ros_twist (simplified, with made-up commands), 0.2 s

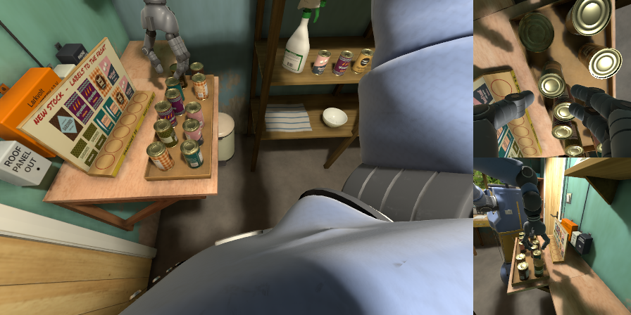R 762 -72 134, -15 14 -98, -67 -74 0, 54, tips 0 -39 176, 15 37 178, -15 37 178. Base. Camera 119 -34 500, 49 -23 -84, -42 -91 0

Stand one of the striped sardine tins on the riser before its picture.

twist: {linear: {x: 0.015, y: 0.001, z: -0.058}, angular: {x: 0.00, y: 0.00, z: 0.10}}
gripper: {position: 0.054}
thumb: {thumb_x: 0.000, thumb_y: 0.000, thumb_z: 0.000}
index: {index_x: 0.000, index_y: 0.000, index_z: 0.000}
middle: {middle_x: 0.000, middle_y: 0.000, middle_z: 0.000}
cmd_vel: {linear: {x: 0.000, y: 0.000}, angular: {z: 0.00}}
